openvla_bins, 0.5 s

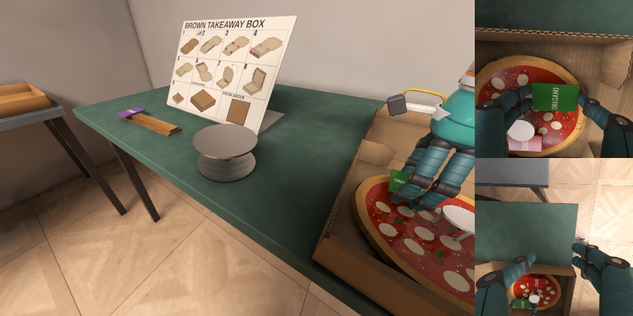R 462 105 -39, 0 79 62, -52 53 -67, 54, tips 0 -36 145, 12 35 146, -12 35 146. L 282 42 270, 0 79 61, 64 -47 61, 66, tips 0 44 146, 12 -39 147, -12 -39 147. Base. Head 31 38. Camera 234, 0 -79 -61

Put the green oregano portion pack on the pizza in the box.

128 128 128 128 128 128 110 128 128 128 128 128 128 128 128 128 128 130 130 128 128 128 105 128 128 128 128 128 128 128 128 128 128 128 128 128 128
